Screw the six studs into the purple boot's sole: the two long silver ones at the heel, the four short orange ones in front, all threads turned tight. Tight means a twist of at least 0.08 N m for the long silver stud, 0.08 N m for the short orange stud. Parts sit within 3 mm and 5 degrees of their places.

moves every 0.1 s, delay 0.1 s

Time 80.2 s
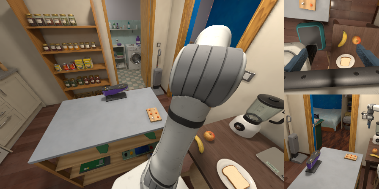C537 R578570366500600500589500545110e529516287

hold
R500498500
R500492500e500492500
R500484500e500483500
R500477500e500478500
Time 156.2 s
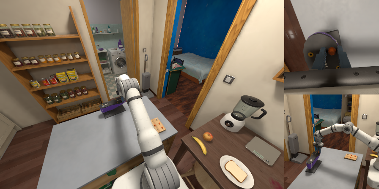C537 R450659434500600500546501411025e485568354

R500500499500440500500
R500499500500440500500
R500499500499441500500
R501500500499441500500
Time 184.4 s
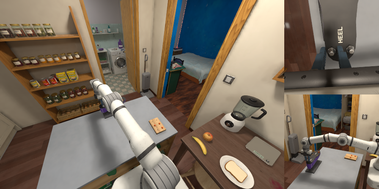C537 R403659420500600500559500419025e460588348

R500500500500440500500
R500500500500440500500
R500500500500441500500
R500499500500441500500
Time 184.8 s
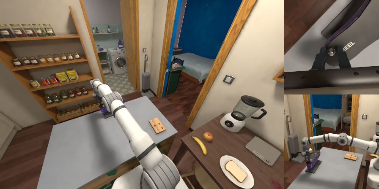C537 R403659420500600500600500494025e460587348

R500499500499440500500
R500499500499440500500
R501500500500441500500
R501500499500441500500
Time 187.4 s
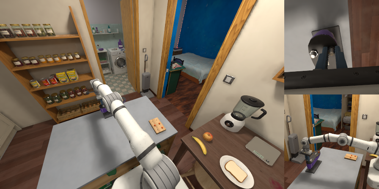C537 R403659420500600500473500596015e460588348

R500500500500562500500
R500500500500561500500
R500500500500561499500
R500500500500561499500
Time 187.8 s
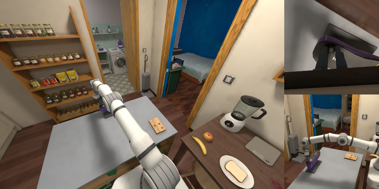C537 R403659420500600500558500581015e460588348

R500500500500561500500
R501500500501562500500
R501500500501562499500
R501500500500561499500
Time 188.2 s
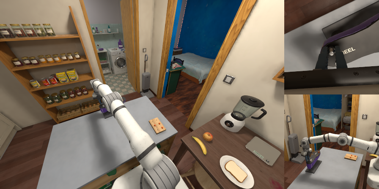C537 R403659420500600500600500504015e460588348

R501500500500561500500
R501500500500561500500
R501500500500561499500
R501500500500562499500
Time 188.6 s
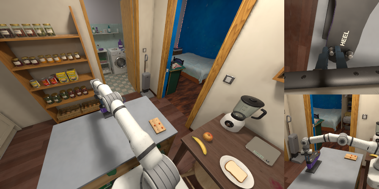C537 R403659420500600500566500425015e460588348

R501500500500562499500
R501500500500561500500
R501500500500559499500
R501500500500549499500
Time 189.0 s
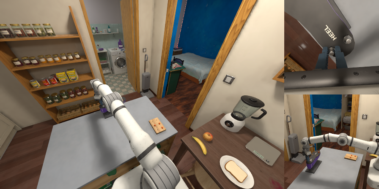C537 R403659420500600500483500401015e460588348

R501500500500536499500
R501500500500523500500
R501500500500514500510
R501500500500507499500
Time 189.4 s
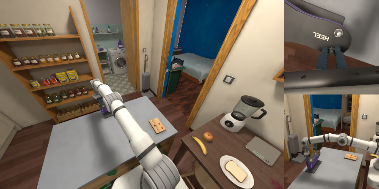C537 R403659420499600499439499420015e460588348

hold
R500499499500500500500
R500499499501496501500
R500499500500476500500
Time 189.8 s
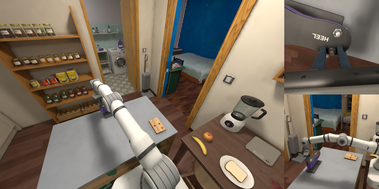C537 R403659420500600500437500423025e460589348

R500499500500454500500
R499500500500442500500
R500500499500440500500
R500500499500440500500
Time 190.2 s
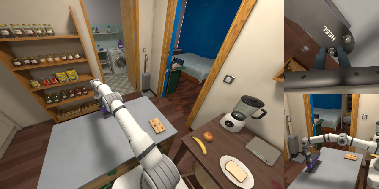C537 R403659420500600500498500400025e460588348

R500500500499441501500
R500499500499441501500
R501499500500441500500
R500500500500440500500
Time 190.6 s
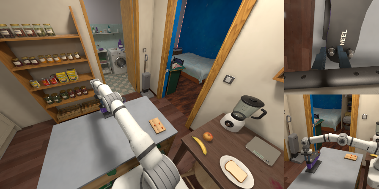C537 R403659420500600500575500434025e460588348

R500500500500440500500
R500500500500441500500
R501499499500441500500
R500499500500440500500
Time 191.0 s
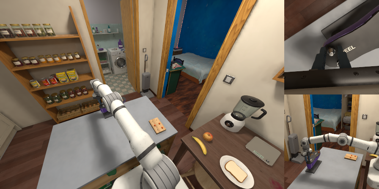C537 R403659420500600500599500515025e460588348

R500499500499440500500
R500500500499441500500
R500500500500441500500
R501500499500440500500
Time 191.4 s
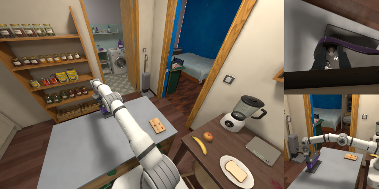C537 R403659420500600500552500585025e460588348

R500500499500440500500
R500500500500441501500
R500499500500441501500
R500499500500440500500
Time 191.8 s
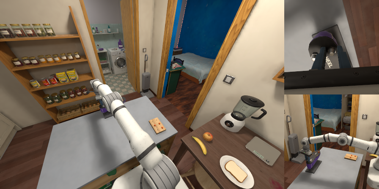C537 R403659420500600500468500595025e460587348

R500499500500440500500
R500500500500440500500
R501499500500445500475
R500499500500465500500
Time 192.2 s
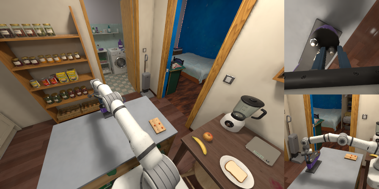C537 R403659420500600500407500537025e460588348

R500500500500487500500
hold
R501500500500500500500
hold
hold
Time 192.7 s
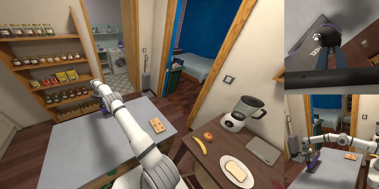C537 R403659420500600500401500516015e460588348

R501500500500525500500
R501500500500550500500
R501500500500561500500
R500500500500561500500
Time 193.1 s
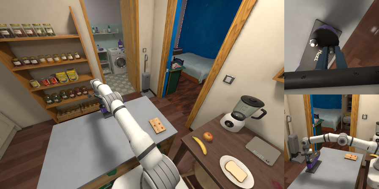C537 R403659420500600500419500559015e460588348

R500500500500561499500
R500500500500561499500
R500500500500562500500
R500500500500562500500
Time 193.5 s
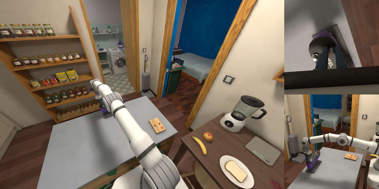C537 R403659420500600500495500600015e460588348

R500500500500561499500
R500500500500561499500
R500500500501561500500
R500500500501561500500
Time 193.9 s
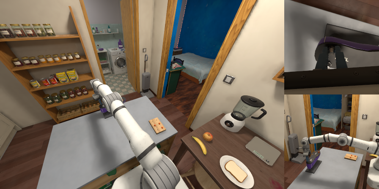C537 R403659420500600500575500566015e460588348

R501500500500561499500
R501500500500562500500
R501500500500562500500
R501500500500561499500
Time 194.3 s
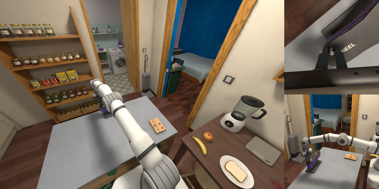C537 R403659420500600500598500482015e460588348

R501500500500561499500
R501500500500561499500
R501500500500562499500
R501500500500562499500
